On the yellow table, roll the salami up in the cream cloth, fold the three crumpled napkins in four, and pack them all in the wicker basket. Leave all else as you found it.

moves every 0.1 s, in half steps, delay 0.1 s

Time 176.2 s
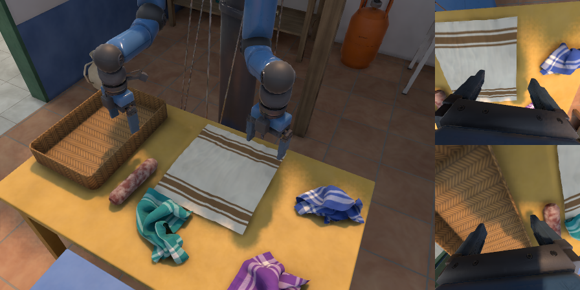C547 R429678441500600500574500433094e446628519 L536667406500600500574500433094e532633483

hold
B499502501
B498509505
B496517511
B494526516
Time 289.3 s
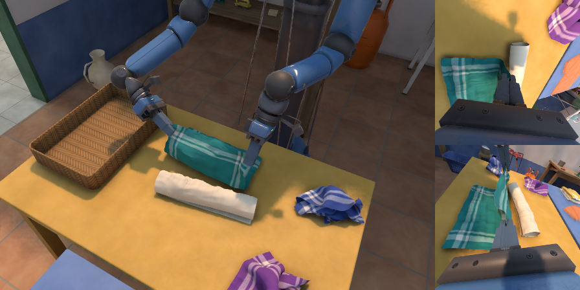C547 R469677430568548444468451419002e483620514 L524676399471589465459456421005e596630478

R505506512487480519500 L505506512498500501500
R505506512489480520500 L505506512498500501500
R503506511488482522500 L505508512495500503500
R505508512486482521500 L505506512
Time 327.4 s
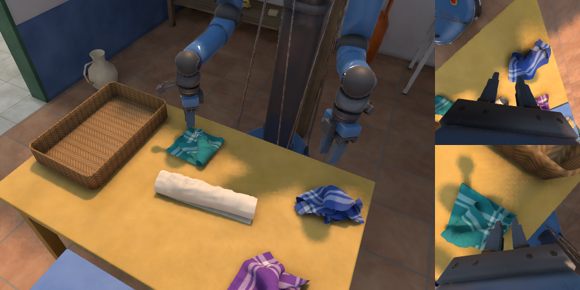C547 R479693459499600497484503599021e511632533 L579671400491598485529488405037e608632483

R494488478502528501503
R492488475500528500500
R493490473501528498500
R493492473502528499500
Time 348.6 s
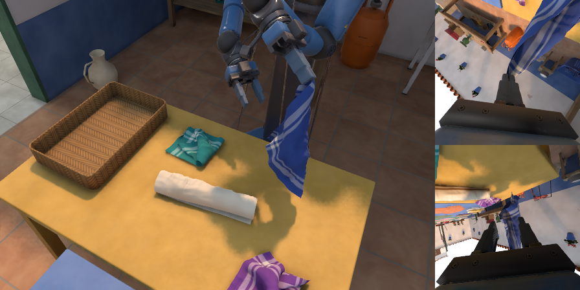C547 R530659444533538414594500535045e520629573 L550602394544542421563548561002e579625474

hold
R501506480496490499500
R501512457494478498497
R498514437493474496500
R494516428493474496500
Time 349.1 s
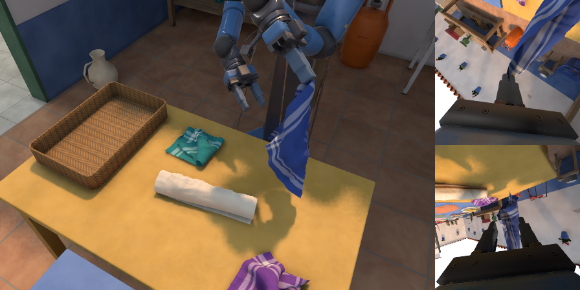C547 R530660437542535416589500545045e520632562 L550602394544542421563548561002e579625474

R492516428493474496500
R495516433493474496497
R496514443495474497500
R497510458495476497500
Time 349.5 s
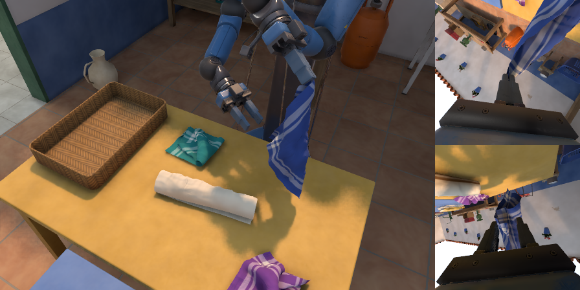C547 R529664422560528425578500562039e515633539 L550602393544542421563548561002e579625474

R500504477496486499500
hold
hold
R499500502
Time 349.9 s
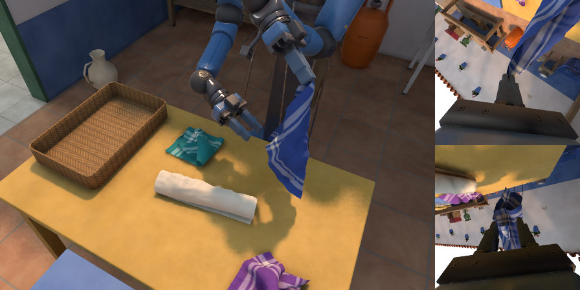C547 R529665417566526430572501569039e513632533 L550602393544542421563548561002e579625474

hold
hold
R500500500
hold
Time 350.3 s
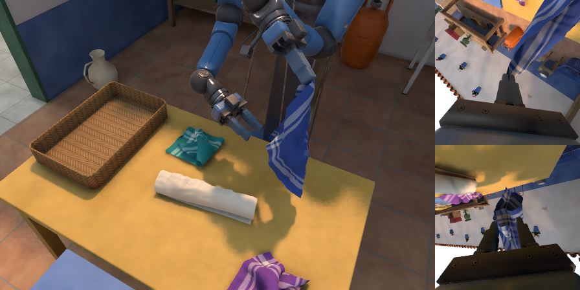C547 R529665417566526430573501569039e513632533 L550602394544542421563548561002e579625474

hold
hold
hold
hold
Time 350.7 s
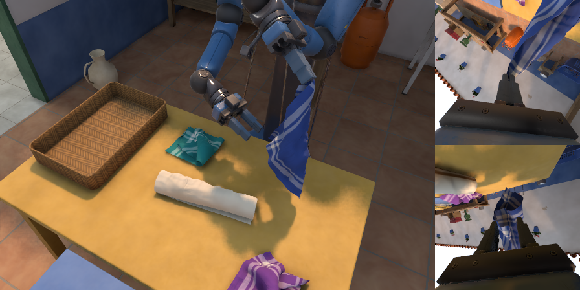C547 R529665417566526430573501569039e513632533 L550602394544542421563548561002e579625474

hold
R506492493499512498500
R510484486499524498500
R517478484498526499500
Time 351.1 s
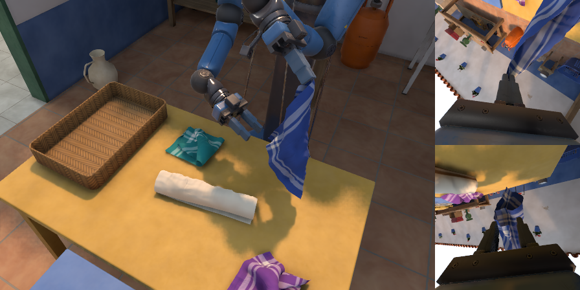C547 R530664416562525426577500564039e514633536 L550602393544542421563548561002e579625474

R519474482498526499500
R520476480499528498500
R518480478499528498500
R518486480499526498500
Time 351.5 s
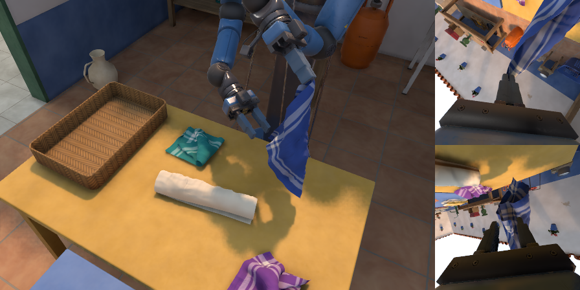C547 R534659412545524414588500547039e517633541 L550602394544542421563548561002e579625474

R516492477498522499500
R513500473498520499500
R511506468498518499500
R506508469500516500500
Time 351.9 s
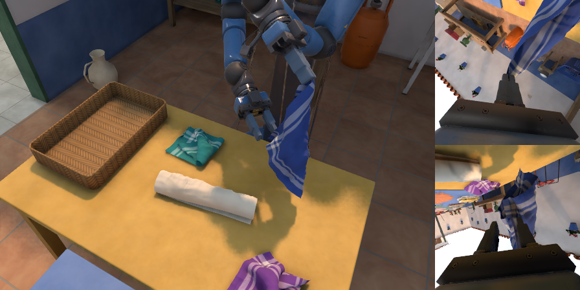C547 R537658406530523407595500531039e517633539 L550602394544542421563548561002e579625474

R503508472500514500500
R502504484498508499500
hold
hold
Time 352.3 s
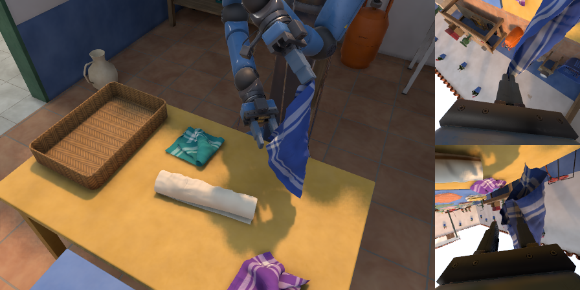C547 R538659401523522405597500523039e518632535 L550602393544542421563548561002e579625474

hold
hold
R500500500500500500477
L500500500
hold
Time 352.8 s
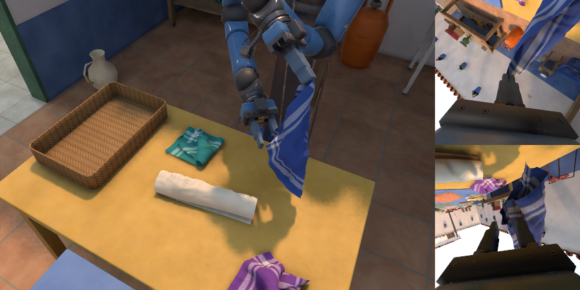C547 R538659401523522405597500523039e518632535 L550602393544542421563548561002e579625474

hold
hold
hold
hold
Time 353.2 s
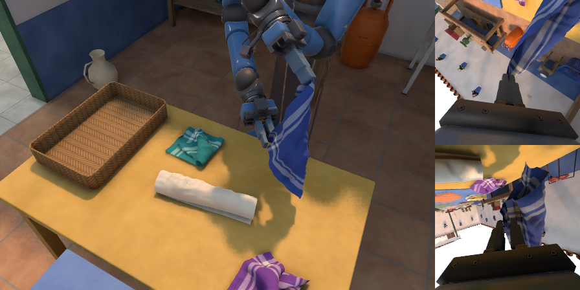C547 R538660401523522405597500523016e518632535 L550602394544542421563548561002e579625474

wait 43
R500500500500500500492
R500500500500500500492
R500498500500500500492
hold
hold
R500500500500500500495
R500500500500500500495
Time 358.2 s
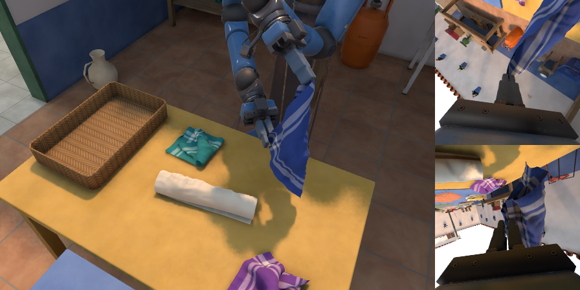C547 R538659401523522405597500523010e518632535 L550602394544542421563548561002e579625474

R500500500500500500495
hold
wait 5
R498496506502498507500 L504500501499510489500
R493492513505496512500 L508502502499522481500
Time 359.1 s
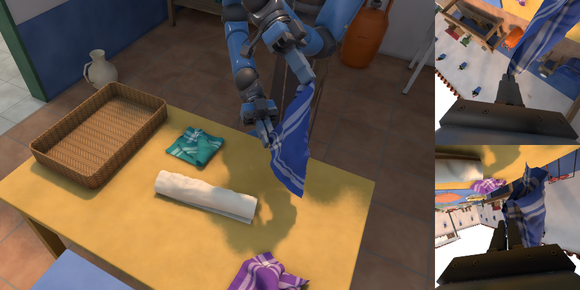C547 R537659401523523405597502524009e518633536 L550602393543541419567546559002e580625475

R490490516507496514500 L511504505497526479500
R489488518507496514500 L513504506497526479500
R487488519507496514500 L515506506498526477500
R487488519507496514500 L515506504498528477500
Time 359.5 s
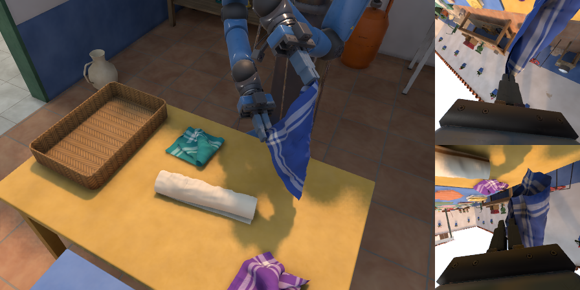C547 R535657405523530407596511527009e517633539 L553603395532533411584534543002e590629481

R487486519505496514500 L514508504500528477500
R487486519505496514500 L513508506500526477500
R487486517507496514500 L513506506498526477500
R490486516507496514500 L513506506497526479500
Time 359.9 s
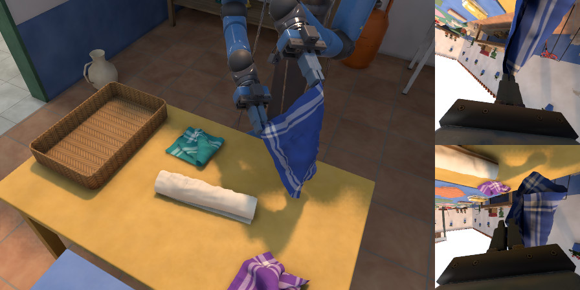C547 R532654409522537410593520531009e517633543 L556605395518528406595518524002e601632488

R492488516505496514500 L511508505497526479500
R490488516505496514500 L511508505498526477500
R490486516507496514500 L511508507500528477500
R490484516507496514500 L511508505499528479500
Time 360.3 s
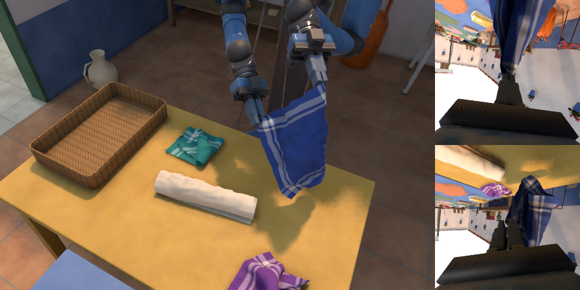C547 R529651413521543412589528535009e517633544 L558607397503525403600501503002e611633494

R492486516507496514500 L511508505497526479500
R492486514507496514500 L511508507498526477500
R492486514505496514500 L509508506500528477500
R490486516505496514500 L509510506500528477500
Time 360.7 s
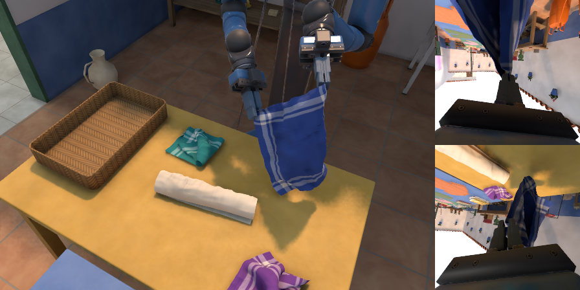C547 R527648417518549415585536539009e517633545 L560609398487525404597484482002e619632502

R490486516507496514500 L509508506497526479500
R492486514507496514500 L509508506497526479500
R492484514507496514500 L509510506500526477500
R492484514505496514500 L509510506500526477500
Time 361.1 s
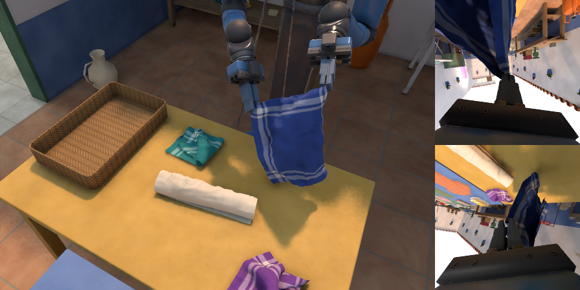C547 R525645420515555418579543544009e517633546 L562611399472528408588468464002e623631509

R492486514505496514500 L509508506498528477500
R492486514507496514500 L509510506498528477500
R492484514507496514500 L509510506497526479500
R494484515507496514500 L509510506500526477500
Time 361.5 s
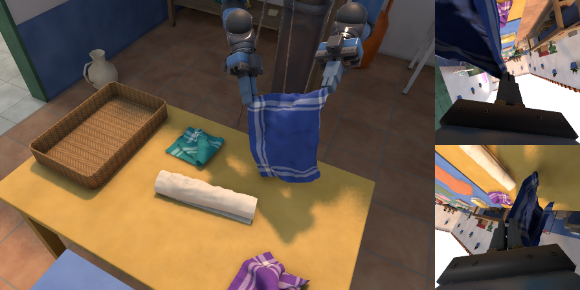C547 R524641423512560421573549548009e517633545 L564613401459532415572454448002e622631514

R494484515507496514500 L506510508500528477500
R493484513507496514500 L506510508498528477500
R493484513505496514500 L507510506498526477500
R494482515505496514500 L507510506500526477500
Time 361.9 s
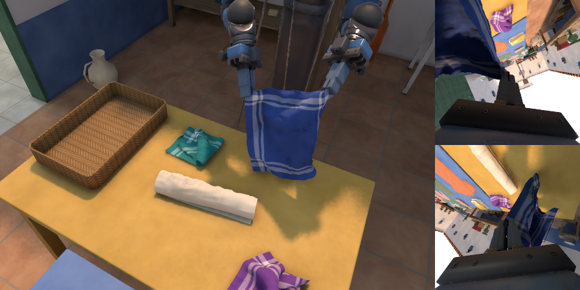C547 R522638427507564424565555552009e517633544 L566616402449540424550442436002e618631513

R494484515507496514500 L506510508500528477500
R493482513507496514500 L506510508498528477500
R494484513507496514500 L506510508497528479500
R494482513507496514500 L506512508499528479500
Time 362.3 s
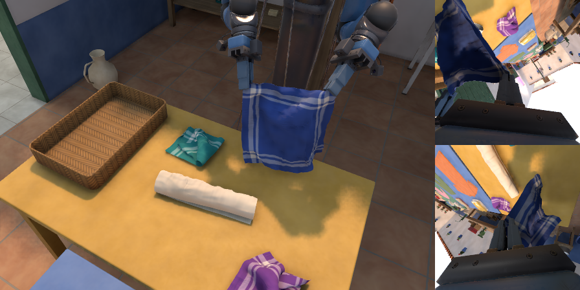C547 R521634430502568427557559557009e517633542 L567618404441548435525435428002e614632509

R494482513507494514500 L506514508500526477500
R496480515507496514500 L506514510500526477500
R496478515505496514500 L504514509498526477500
R496478515505496514500 L504514507498526477500
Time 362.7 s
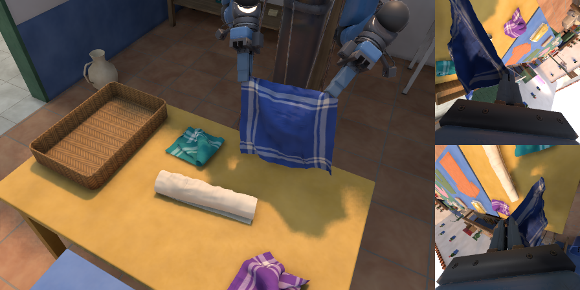C547 R519630433497571430549562562009e517633540 L569621406439558447499432427002e612633502

R496480514507496514500 L506514510500526477500
R495480511507496514500 L506514510500528477500
R496482509507496514500 L504512507500528477500
R497488510505496512500 L503508505499524479500
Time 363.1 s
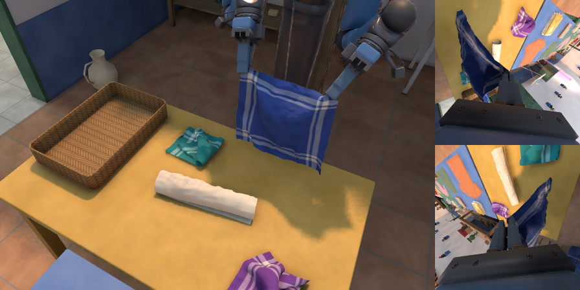C547 R519625436492574434540564566009e518633536 L570624408440569459472434430002e611633494

R498494506504498507500 L503504503499514487500
hold
R500498500 L499500502
L499500502500500500500
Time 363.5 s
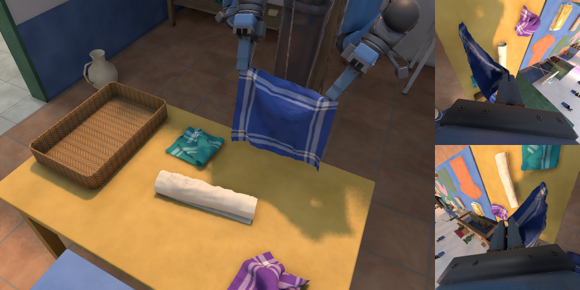C547 R518625436490575435537564568009e518632535 L570625408441572463464436432002e611633491

hold
hold
hold
hold
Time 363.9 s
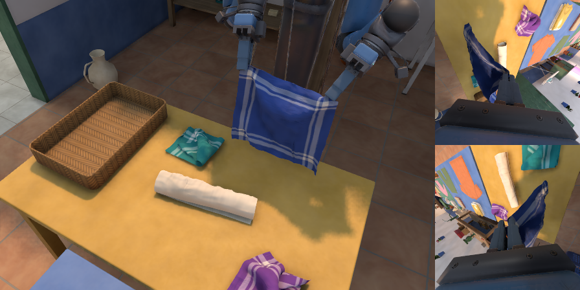C547 R518624436490575435537564568009e518632535 L570625408441572463464436432002e611633491

hold
hold
hold
hold
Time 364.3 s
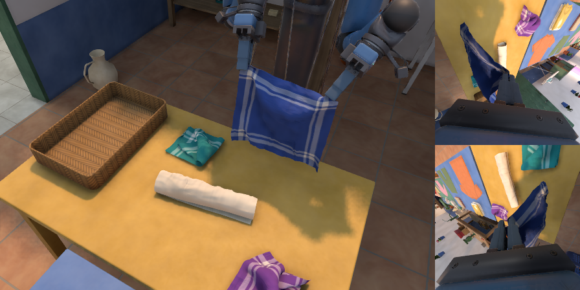C547 R518624436490575435537564568009e518632535 L570625408441572463464436432002e611633491

hold
hold
hold
hold
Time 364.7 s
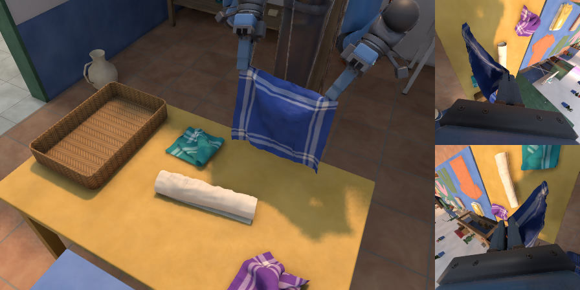C547 R518625436490575435537564568009e518632535 L570625408441572463464436432002e611633491

hold
R504522509 L509516506
R508544519498498501500 L517534515
R508552519 L515542514500502500500
R503550511498500499500 L509542506
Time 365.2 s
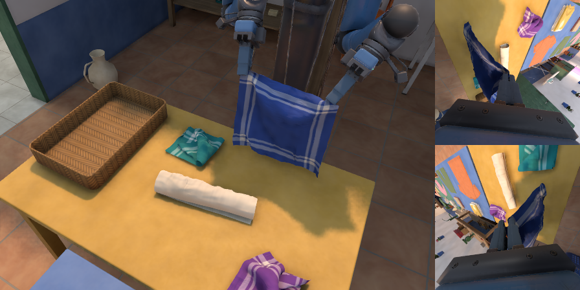C547 R519632439490574434536565567009e517633544 L572631410441572463463436433002e612633498

R491546485 L496542484
R481542464 L483542462
R477538455 L477540455
R477538455 L476538457
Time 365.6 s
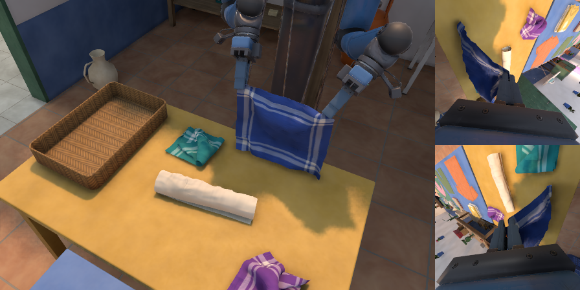C547 R516642433490574434536565567009e517633544 L570640404441572464463436433002e612633497

R478536459 L477536461
R478536465 L479536463
R480536466 L481538464
R479542461 L481542462
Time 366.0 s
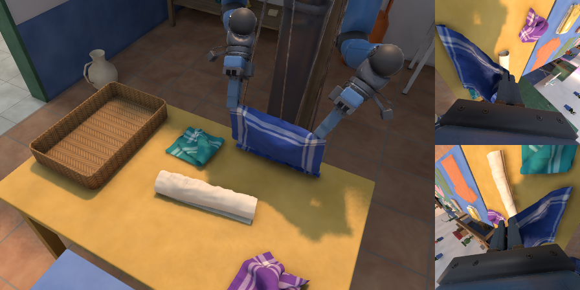C547 R511651424490574434536565567009e517633539 L565649395441572464463436433002e611633491

R478546459 L478546459
R478550459 L478550459
R478550459 L480550459
R479548461 L479548461
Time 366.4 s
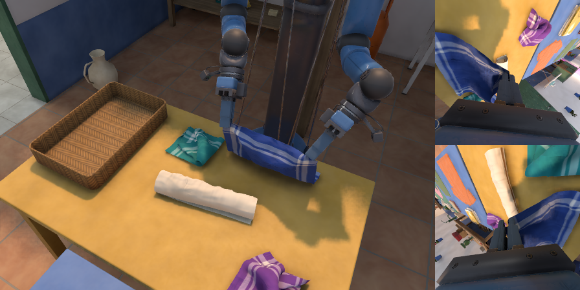C547 R506662415490574434536565567009e516632533 L560660386441572464463436433002e610633485

R480546466 L482546466
R483542471 L483542471
R488534476 L486534476
R489526480 L489526480
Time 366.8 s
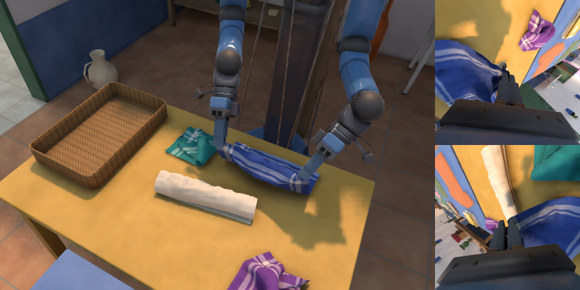C547 R503671408490574434536565567009e515631526 L556670379441572464463436433002e608632478

R492512490 L494512490
R499502498 L499502498
hold
hold
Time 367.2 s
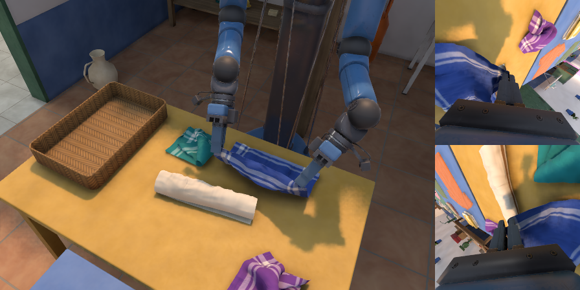C547 R502673406490574434536565567009e515631525 L555671378441572463463436433002e608631477

hold
hold
R507484512 L507484512
R514468526 L514468524
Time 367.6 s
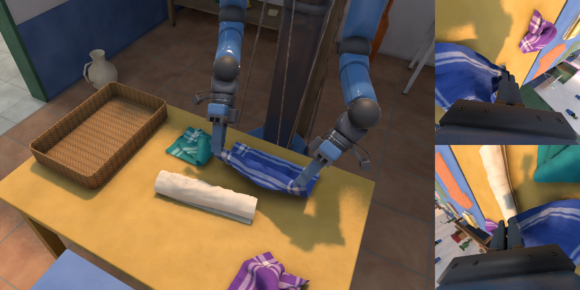C547 R502672407490574434536565567009e515631526 L556670379441572464463436433002e608632478

R517456536 L520454534
R520448541 L523446539
R524444543 L524444542
R526442544502500501500 L524444543
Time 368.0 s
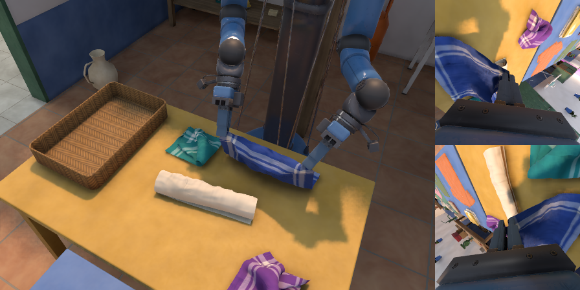C547 R507661416490574434536565567009e516632533 L561659387441572463463436433002e610633485

R526444544 L523444545
R525448546 L523446545500500500500
R523452545 L525452546
R525456546 L525456546
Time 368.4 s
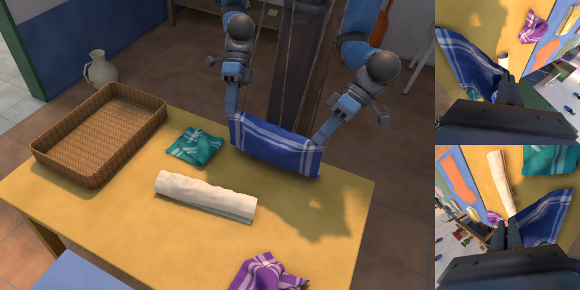C547 R512649426490575434536564567009e517633540 L566647397441572463464436433002e611633493

R525458546 L525458546
R525460546 L525458546
R527458546 L525458548
R527456548 L527458548
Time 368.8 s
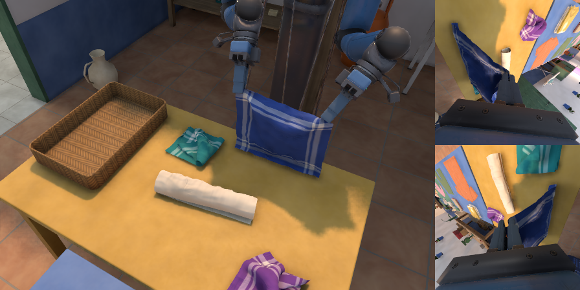C547 R518639437490575434536565567009e517633546 L572638408441572463464436433002e612633500

R525458548 L525458548
R522464541 L520462541
R515478523 L512478524
hold
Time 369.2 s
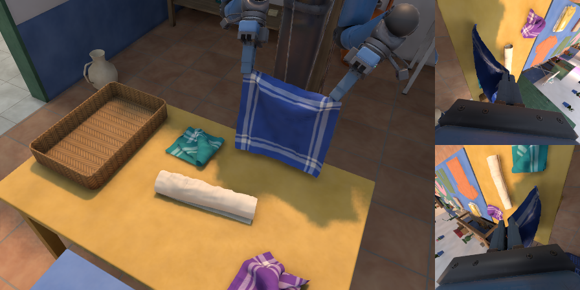C547 R523632445489575434536565567009e517633549 L576630416441572463464436433002e612633504

R501500498
hold
hold
hold
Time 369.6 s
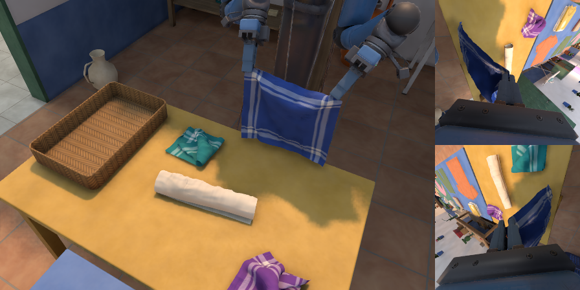C547 R523632445490575434536564567009e517633549 L576630416441572463463436433002e612633504

hold
hold
hold
hold
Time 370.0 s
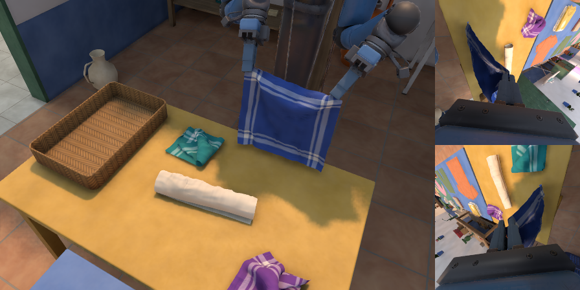C547 R523632445490575434536564567009e517633549 L576630416441572463463436433002e612633504

hold
hold
hold
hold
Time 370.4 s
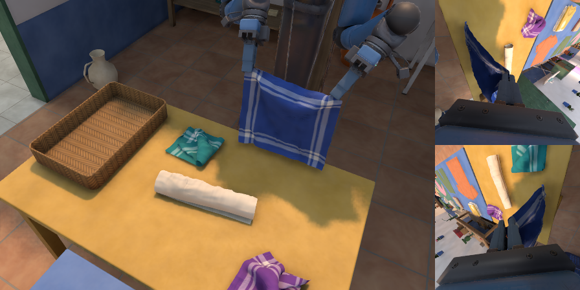C547 R523632445490575434536564567009e517633549 L576630416441572463463436433002e612633504

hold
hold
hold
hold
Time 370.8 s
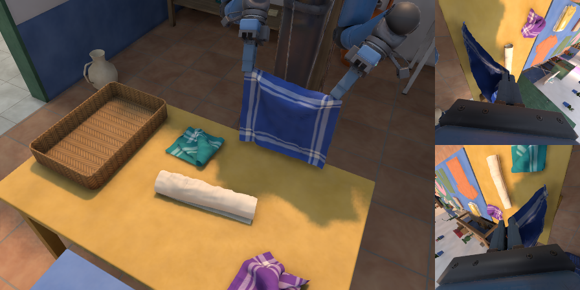C547 R523632445490575434536564567009e517633549 L576630416441572463463436433002e612633504

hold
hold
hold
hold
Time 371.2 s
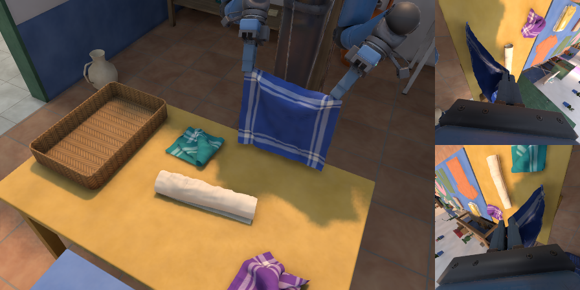C547 R523632445490575434536564567009e517633549 L576630416441572463463436433002e612633504

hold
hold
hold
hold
R504510509 L506508510505500495500
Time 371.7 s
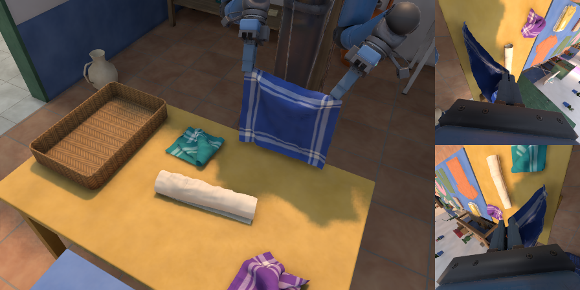C547 R523632445490575434536564567009e517633549 L576630416441572463463436433002e612633504

R508520517 L511518520510500492500
R512524524 L512524524512500493500
R515528529501500498500 L514528526512498493500
R515530529 L515532529513498491500
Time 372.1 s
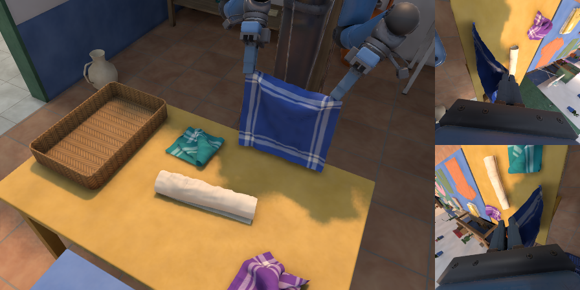C547 R525636449490575434536564567009e515633556 L578634420445577468461443428002e612632506

R515532529 L515532529511500490500
R515534529 L515532529511500490500
R515536529 L515534529512500493500
R515536529 L516536527512500493500
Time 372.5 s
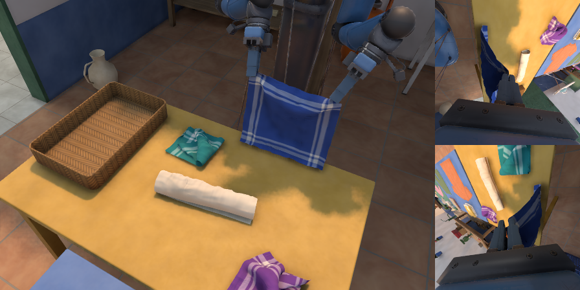C547 R528644456490575434537564567009e511631565 L582642426450583475458452423002e612632512

R516532527 L514534524510498492500
R511524520 L511524520510498492500
R504514507 L506514510508500494500
R493500488 L495500488500502500500
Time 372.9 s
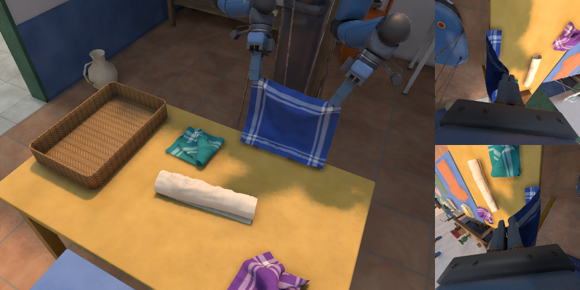C547 R531650461490575434537564567009e507630570 L585648431455587481456460419002e612631514

R483488469 L483488469492500506500
R475482452 L473482452487500509500
R468478442 L468480442485502509500
R468482442 L470482442487502509500
